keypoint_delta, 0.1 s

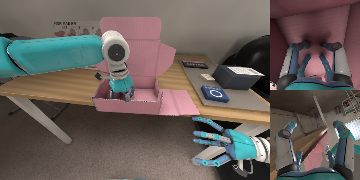R 220 334 137, -86 37 36, -45 -87 -18, 120, tips 0 -66 123, 66 0 123, 0 66 123, -66 0 123. L -47 278 279, 3 99 12, -52 -8 85, 40, tips 0 28 123, 24 0 123, 0 -26 123, -27 0 123. Base. Head 2 40. Camera 1035, 0 64 77, 100 0 0

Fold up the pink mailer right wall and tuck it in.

R499499501502504501498496500t500500500i500500500m500501500r500500500 L498509497492499511506501488t500500500i513500503m500486503r500500500 B500500500
